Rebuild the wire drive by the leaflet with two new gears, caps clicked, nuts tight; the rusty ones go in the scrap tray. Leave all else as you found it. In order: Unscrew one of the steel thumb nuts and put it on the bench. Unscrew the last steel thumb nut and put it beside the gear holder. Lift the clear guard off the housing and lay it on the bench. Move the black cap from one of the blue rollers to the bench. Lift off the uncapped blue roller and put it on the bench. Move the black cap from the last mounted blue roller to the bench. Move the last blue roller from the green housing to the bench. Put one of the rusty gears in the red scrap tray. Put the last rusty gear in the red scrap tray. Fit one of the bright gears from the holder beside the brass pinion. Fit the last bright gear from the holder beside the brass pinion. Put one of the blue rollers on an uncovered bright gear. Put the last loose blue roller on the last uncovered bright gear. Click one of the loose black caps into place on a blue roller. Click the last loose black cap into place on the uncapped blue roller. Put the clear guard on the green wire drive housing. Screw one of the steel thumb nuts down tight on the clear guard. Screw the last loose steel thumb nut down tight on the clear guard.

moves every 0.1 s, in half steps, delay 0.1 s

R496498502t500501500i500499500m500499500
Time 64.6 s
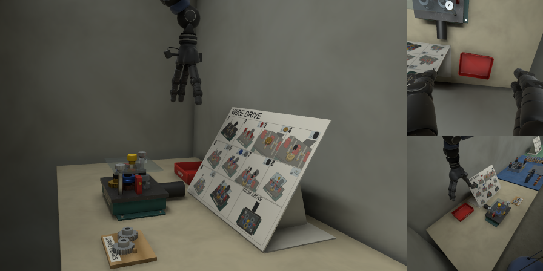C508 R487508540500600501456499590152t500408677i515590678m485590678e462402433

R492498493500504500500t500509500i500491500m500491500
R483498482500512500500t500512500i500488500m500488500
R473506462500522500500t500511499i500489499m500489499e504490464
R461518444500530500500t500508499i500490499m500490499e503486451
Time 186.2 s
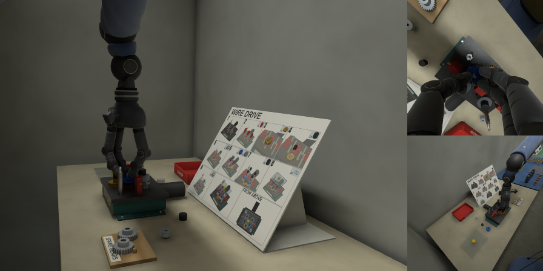C508 R452553468500600500410500545012t500482677i515517678m485516678e480429371

hold
hold
R497488499i500489496
R497476499
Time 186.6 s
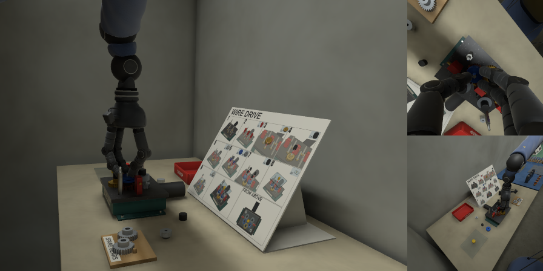C508 R452553467500600500410500545012t500482676i515517678m485516678e479429371

R496466502
R496460502
R499452498
R505444493
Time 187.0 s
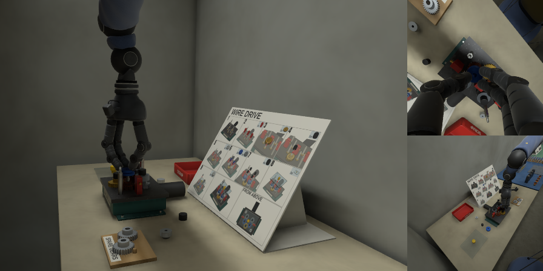C508 R452547467500600500410500545012t500482676i515517678m485516678e477426368

R522442477e470466452
R536450461e458454438
R551476443e465480426
R560506434e481518422
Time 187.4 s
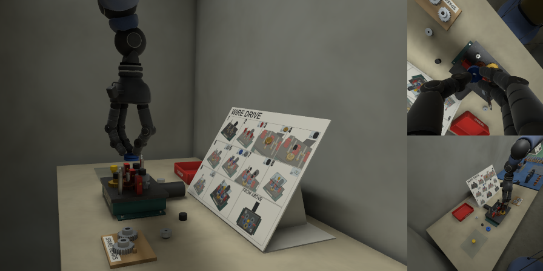C508 R456537463500600501410500544012t500482676i515517678m485516678e472419360

R562538433e496546429
R557556440e503554442
R546572451e507556458
R536580461e511558469
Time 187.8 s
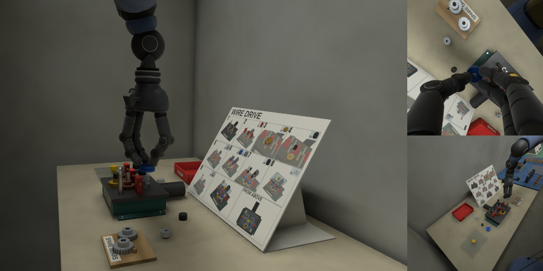C508 R471545447499600501410499544012t500482676i515517678m485516678e470428344

R527588470e517560480
R519588476
R509576486e519562492
R503556496
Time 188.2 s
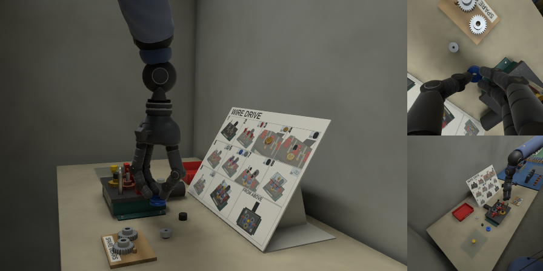C508 R476564441499600500410499545012t500482676i515517678m485516678e473440341

R498538501
R496524502
R496510500
hold
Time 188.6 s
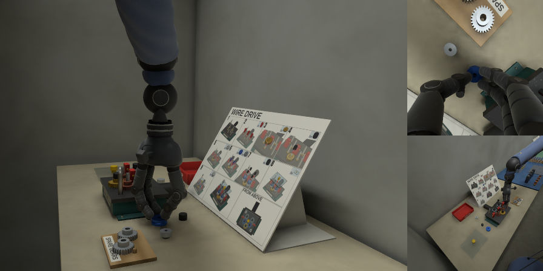C508 R477572441500600500411500545012t500483676i515517678m485516678e475444342

R498500501
hold
R498496501
hold
hold
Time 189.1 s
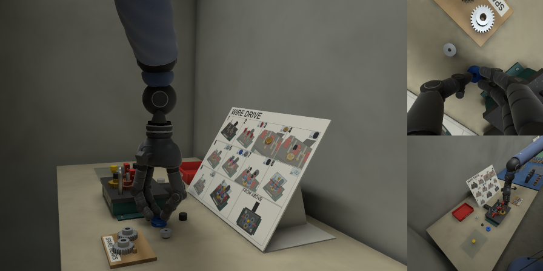C508 R477572441500600500410500545012t500483676i515517678m485516678e475444342

hold
R496498502t500512495
Rt500509496i500491497m500492497
Rt500502499i500498499m500499499
Rt500495501i500504500m500505500
Rt500494501i500505500m500506500
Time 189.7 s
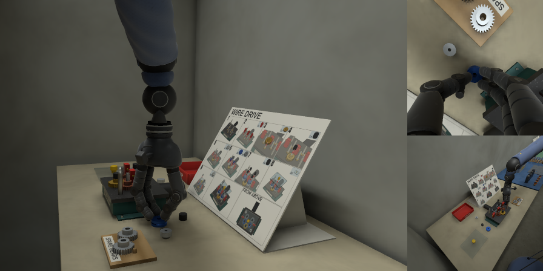C508 R477572441500600500410500545013t500482676i515518678m485517678e475444342

Rt500493501i500506500m500506500
Rt500493501i500503500m500503500
Ri500501500
R498496501
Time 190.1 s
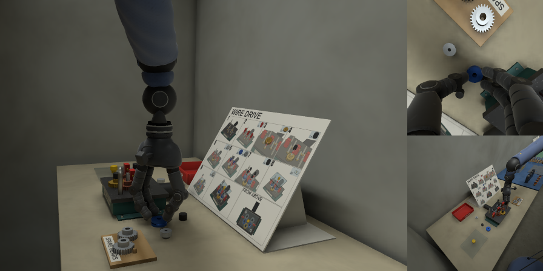C508 R477572441500600500410500545026t500474677i515523678m485522678e475444342

R498482501t500501500
R496464502500498500500t500503500i500498500m500498500
R490434507t500512500i500495500m500495500
R482412517t500506500e483454498
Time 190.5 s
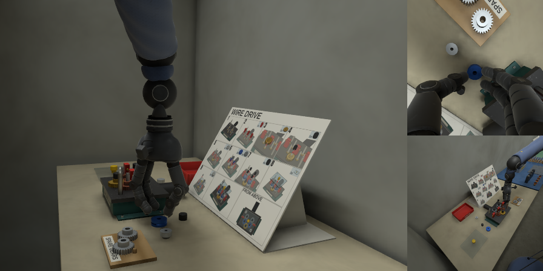C508 R476565441500600501410500544020t500478677i515521678m485521678e473441340

R469400532t500506499i500495500m500495500e485442515
R456406546498498501500t500503499i500495500m500495500e492442532
R443420560t500503500i500495500m500496500e499446548
R433436570498498501500t500504499i500498499m500498499e503448566
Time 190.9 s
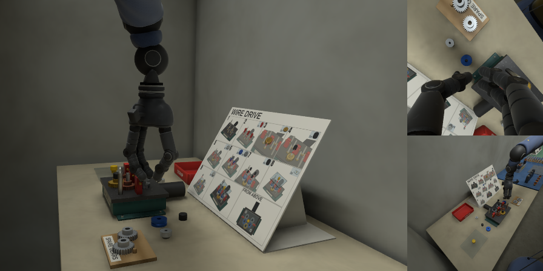C508 R468546450501600501410500543008t500484676i515515678m485515678e471428347

R427460575498498501500t500501500i500499500m500499500e511460580
R425484576500496500500t500503499i500497499m500498499e516474586
R440510561t500506497i500494498m500495498e519494574
R460528539t500499500i500501500m500501500e518512551
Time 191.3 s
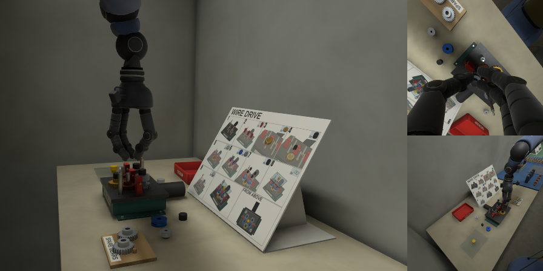C508 R454542465501600500409502541001t500488675i515511677m485512677e474420366

R479530520i500502501m500501501
R490518507t500496502
R496508502
hold
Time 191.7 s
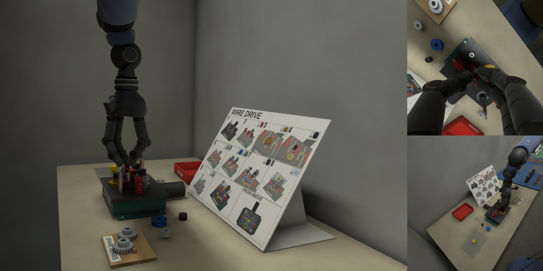C508 R452547467501600500409501541005t500486676i515513678m485513678e476423370

hold
hold
R500508500
R504520498
R502526499
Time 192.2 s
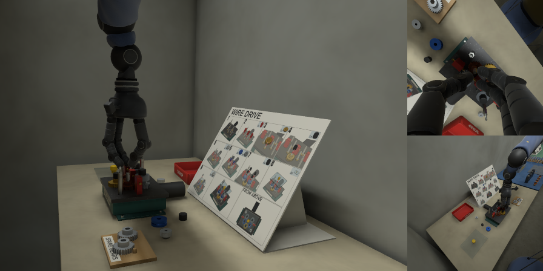C508 R453549467501600500409500541006t500485676i515513678m485513678e477425370

R499526498
R497522499
R496520500
R496518502e506512503
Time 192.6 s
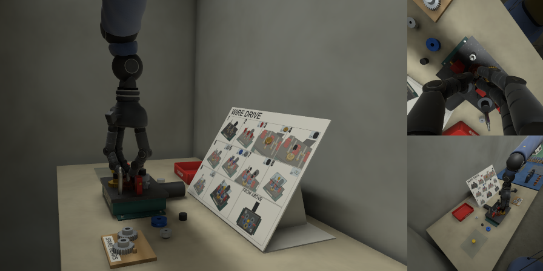C508 R453554467501600500409500541006t500485676i515513678m485513678e479428371

R498516501e504508503
R498512501
R496510502
R498508501t500498501
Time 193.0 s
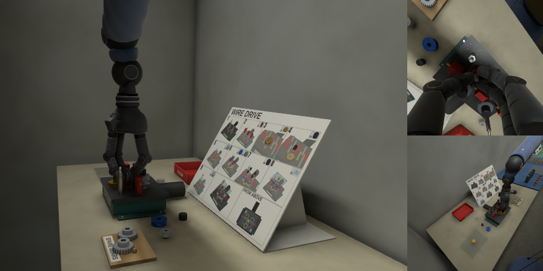C508 R453557467501600500409501541004t500487676i515513678m485512678e480429372

Ri500496500m500497500
Rm500497501
Ri500495500m500496501
Ri500495500m500495500
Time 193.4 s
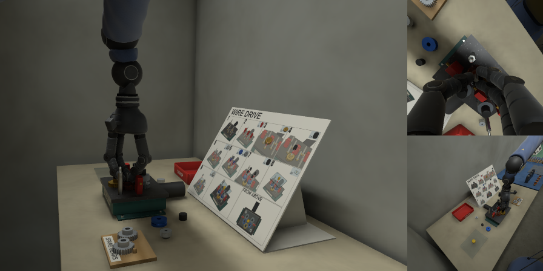C508 R453557467501600500409500541001t500487676i515510678m485510678e480429372

Rt500503499i500497498m500497498
Rt500511495i500490495m500492495
Rt500519491i500484492m500486492
Rt500520490i500482491m500484492
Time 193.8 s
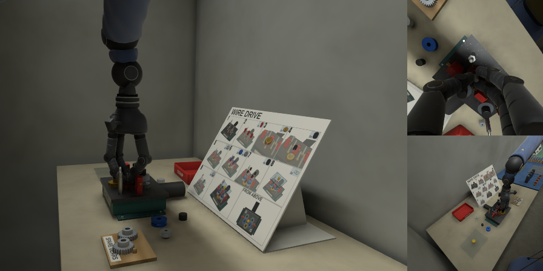C508 R453557467501600500409500541000t500488675i515510678m485509677e480429372

Ri500481491
hold
hold
R498496501
R498490501
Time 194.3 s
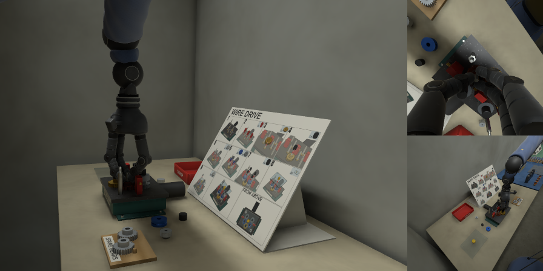C508 R453557467500600500409500541000t500489675i515510678m485509677e480430372

R497484499
R496478500
R496472502
R498470501t500521489m500483491
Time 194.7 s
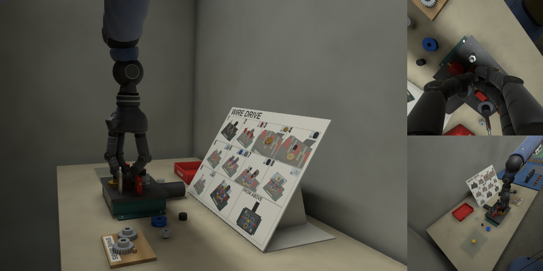C508 R453555467500600500409500541000t500489675i515509678m485509678e479429371

R495470503
R493472504
R493474504t500517491m500483492
R495472503
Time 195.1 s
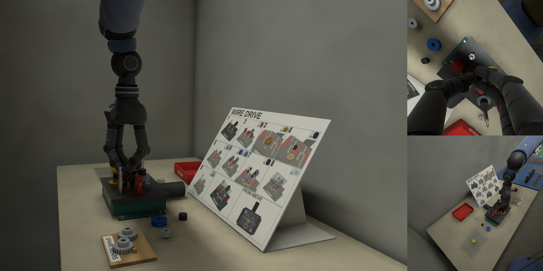C508 R452550467501600500409501541000t500491674i515509678m485509677e478425370

R495468503
R495470503e490484490
R496480502
hold
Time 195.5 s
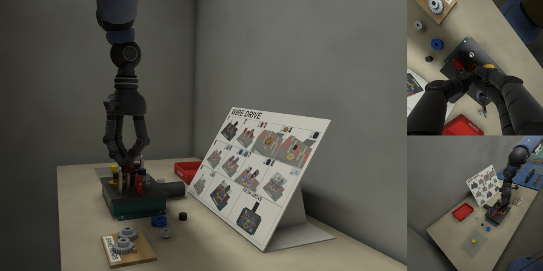C508 R452545468501600500409501541000t500491674i515509678m485508677e476422369

R497498499
hold
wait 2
R496496502
R496496502
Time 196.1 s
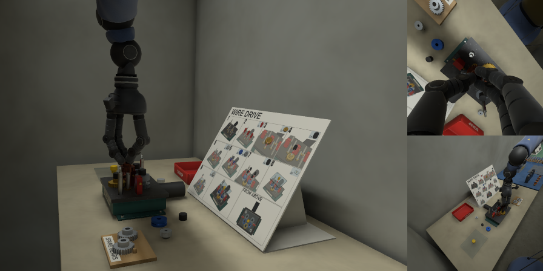C508 R452545467501600500409500541000t500491674i515509678m485508677e476422369

hold
hold
R501482506500496500500
R506468515500492500500
R519462540500486500500
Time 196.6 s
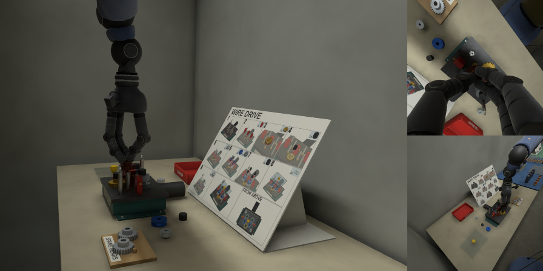C508 R453542469500600500408500539000t500491674i515509678m485508677e475420369

R534468564498482501500e499482546
R545478580498480501500e502486564
R551488588500480500500e507494569
R551498588502478499500e511504571
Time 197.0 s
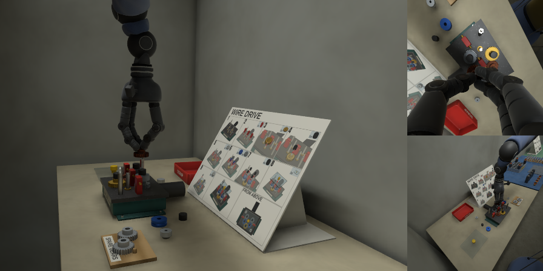C508 R462537484499600500403500525000t500491674i515509678m485508677e475417383

R551504588501478497500e511506576
R550508586501478497500e508510579
R550510589502478499500e506510580
R550516589502476499500e506514580
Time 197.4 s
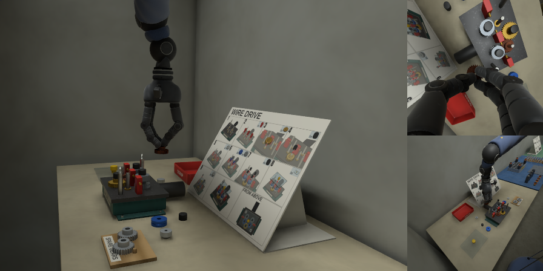C508 R474539502499600499400499509000t500491674i515509678m485508677e477418400

R550518586501478497500e504516580
R550520586501478497500e501520583
R549524587502478499500e499524584
R549528587502478499500e498526585
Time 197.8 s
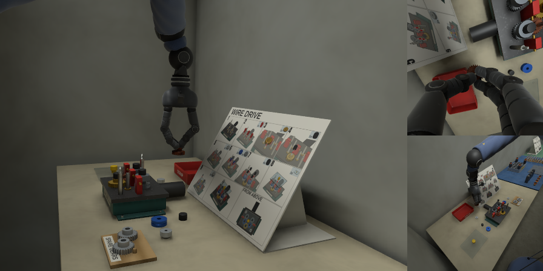C508 R485544520499600499400499493000t500491674i515509678m485508677e477421418

R549532583503478496500e497530583
R543536577503478496500e497532579
R537536566501480497500
R524536546502486499500
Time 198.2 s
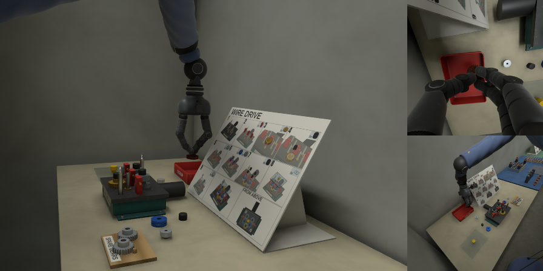C508 R495552536499600499403499477000t500491674i515509678m485508677e476427436

R512530527502490499500
R505516509
hold
R497496499501500497500
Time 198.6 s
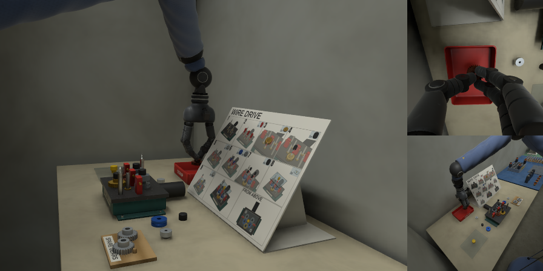C508 R498556540499600500404499473000t500491674i515509678m485508677e476430439

hold
R496500502
R499510503
R502522504
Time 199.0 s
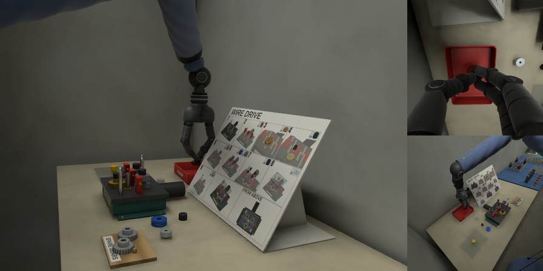C508 R498557540500600500404500473000t500491674i515509678m485508677e476430440

R505534504
R505542504
R504538503
R502528504
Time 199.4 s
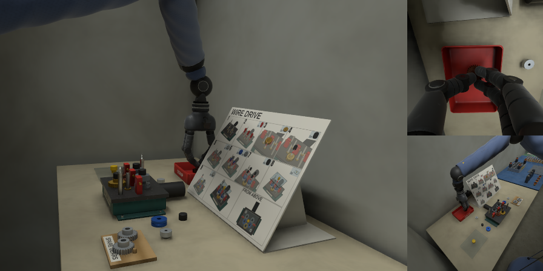C508 R499565540500600500404500473000t500491674i515509678m485508677e478436442

R499520503
R498514501e501510506
R498506501
hold
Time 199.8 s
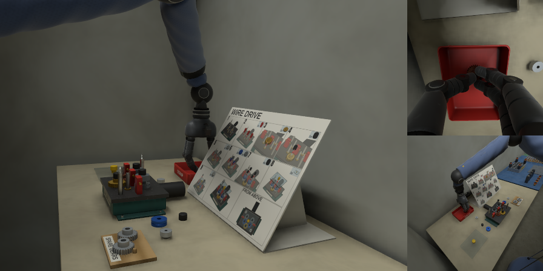C508 R499569541500600500404500473000t500491674i515509678m485508677e478438443

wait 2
Rt500516492i500485492m500486493
Rt500507497i500493496m500494497
Rt500496501i500503499m500504500
Rt500492502i500506500m500507501
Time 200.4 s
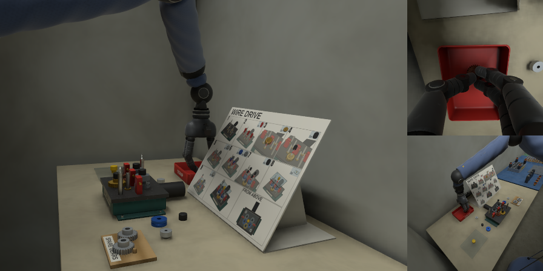C508 R499569541500600500404500473000t500491675i515509678m485508677e478438443

Rt500491503i500507501m500508501
Rt500491503i500505501m500505501
R497490499i500502500
R497472499
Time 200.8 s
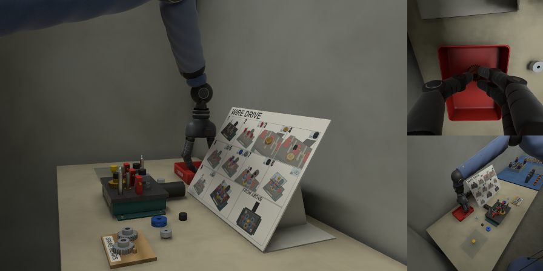C508 R499569541500600500404500473011t500482677i515515678m485515678e478437443

R493458495500496500500t500503499i500499500m500498500
R484456486500490500500t500509497i500495499m500495498
R468454469500484500500t500504498i500499499m500498499
R451450451500476500500t500508497i500495498m500494498
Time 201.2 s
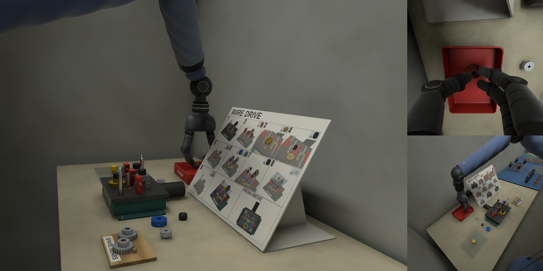C508 R498563539500600500405500470007t500484676i515514678m485514678e477433440

R439448437500468500500t500500501i500500501m500500501e495448439
R434450431500466500500t500504499i500496499m500497499e491446437
R430452428498466501500t500507497i500493498m500494498
R429456427498466501500t500497501i500502501m500502501
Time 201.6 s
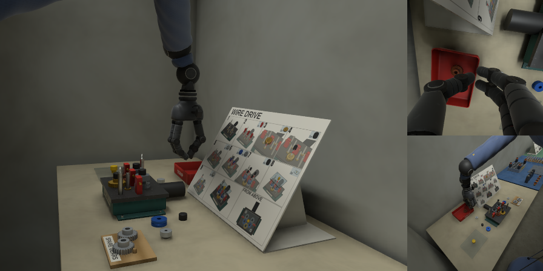C508 R485551525501600501415501448000t500490675i515510677m485510677e475419423

R430458428499466503500i500504502
R429460427497466504500e486460435
R427462426496466502500e483460439
R424466425498466501500e484466436
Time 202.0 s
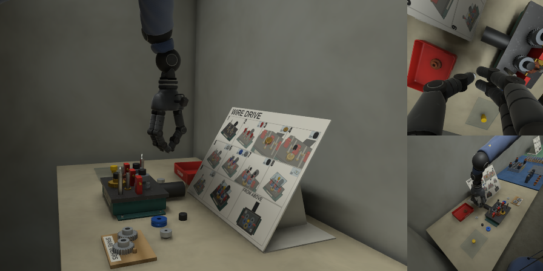C508 R470543510501600501430501429004t500486676i515512678m485512678e472410408

R426472424499464503500e487472432
R426480421499464503500
R428492425498466501500
R430510428496468502500
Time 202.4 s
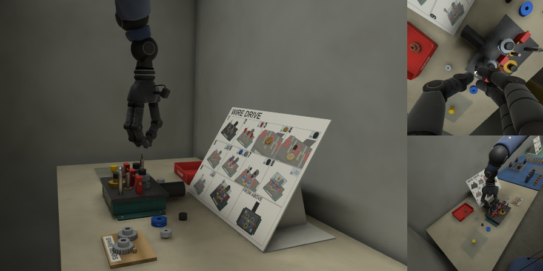C508 R455538494501600502450502413004t500486676i515513678m485512678e469404394

R443526444496472502500e504508473
R465536469499480503500e509516491
R484534486499486503500e513522500
R494522497
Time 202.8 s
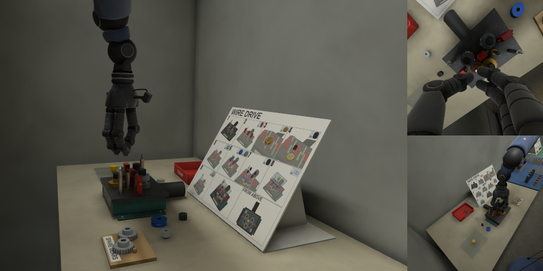C508 R445544484500600501467501406004t500486676i515513678m485512678e470406391

R497510499
hold
hold
hold
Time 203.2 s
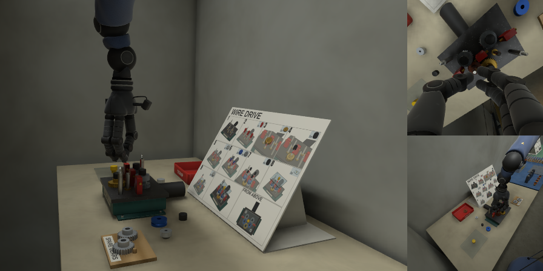C508 R445547483500600501468501405004t500486676i515513678m485512678e471408392

hold
R498510505
R500522509
R499528507
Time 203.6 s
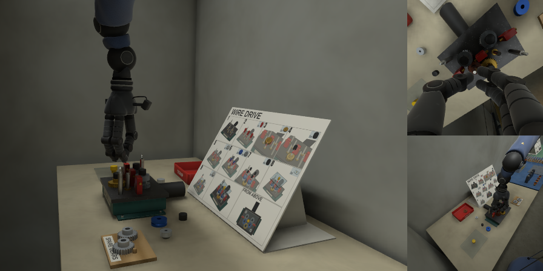C508 R445548484500600501468501405004t500486676i515513678m485512678e472409393

R499524503
R496522500
R496522500
R496520502e507512510
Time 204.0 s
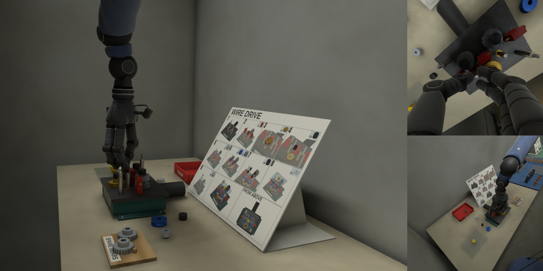C508 R445554484499600501468500405004t500486676i515513678m485512678e474413396

R498514501
R496512502
R496512502t500498501
hold
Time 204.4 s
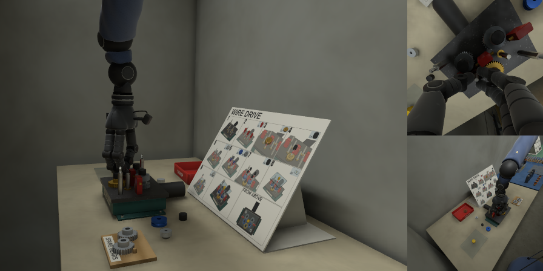C508 R445557484500600501468501405002t500488675i515513678m485512678e475414397

R496508502i500495500m500495500
hold
Rm500495500
Rt500502499i500497498m500497498
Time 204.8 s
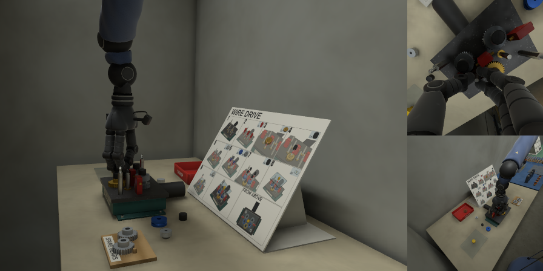C508 R445557484500600501468501405000t500488675i515511679m485510679e475414397

Rt500510496i500491495m500492495
Rt500518491i500485492m500485492
Rt500519490i500483491m500483491
Ri500482491m500482491
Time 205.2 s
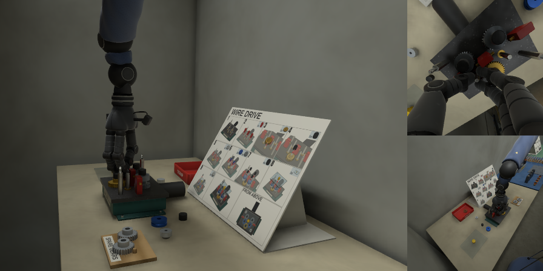C508 R445557485500600500468500405000t500490674i515511678m485510678e475414398

hold
R496502500
R496496500
R496490502
R496482502t500516492i500483492m500484492
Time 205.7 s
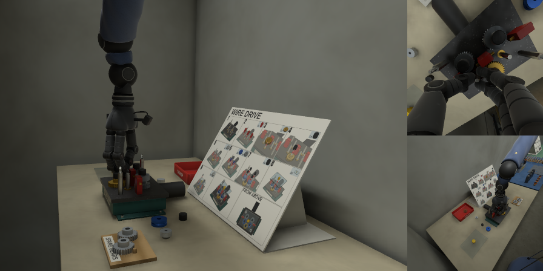C508 R445557485499600500468500405000t500490674i515511678m485510678e475414398

R496476502t500517492i500482492m500483492
R496472502t500519490i500482491m500482491
R496470502
R496462497t500520490m500483492
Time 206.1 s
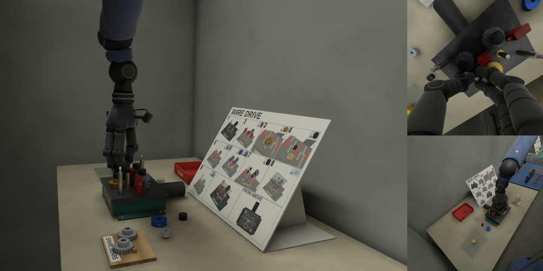C508 R445555484499600500468500405000t500489675i515511678m485509678e474412396

R495462496
R496468497
R497472499e489488488
R497470499e489488488
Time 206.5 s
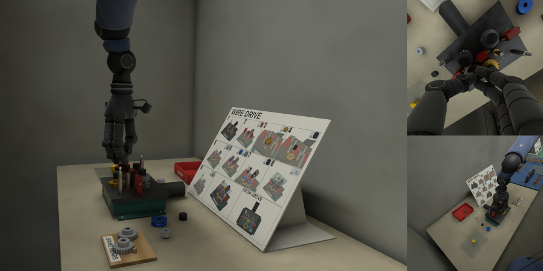C508 R445548484500600501468501405000t500491674i515510677m485508677e471408392

R497474499e491490491
Re498498496
R498498501
R496506502
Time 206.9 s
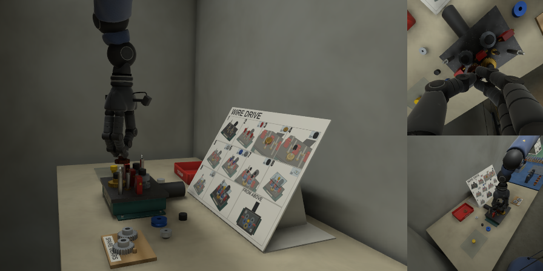C508 R445544484500600501468501405000t500491675i515510677m485508677e470406391

hold
hold
R500480504499502498500
R506464511499508498500
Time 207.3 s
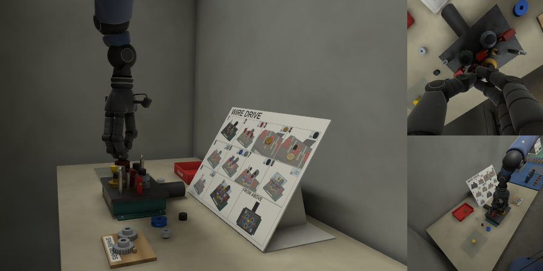C508 R445545484499600501468500405000t500491675i515510677m485508677e470406391

R520454533500514500500e487480505
R534456556500518500500e490484524
R548466574500520500500e496494543
R554482585500522500500e504506559
